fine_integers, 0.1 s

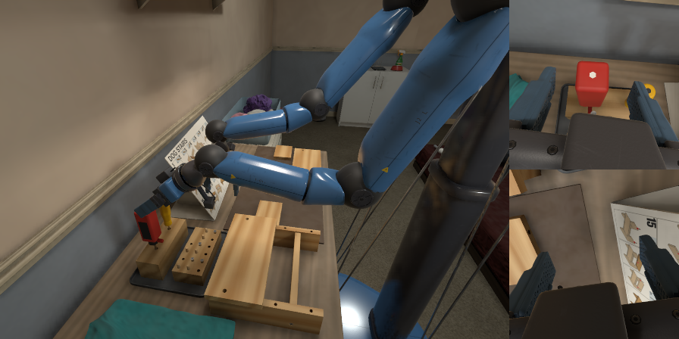R 581 -21 140, 0 0 -100, 100 1 0, 94. L 690 219 257, 78 1 -62, -6 -99 -9, 80. Base. Camera 325 693 681, 16 -84 -52, -98 -19 0
58126,-2126,13958,-22121,-22302,-7,9360,68988,21937,25686,-27733,1443,-13372,8000,0,0,0

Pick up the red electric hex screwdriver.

58127,-2122,13955,-22121,-22301,-5,9360,69562,22018,21668,-28370,39,-13291,8000,13,-5,-1
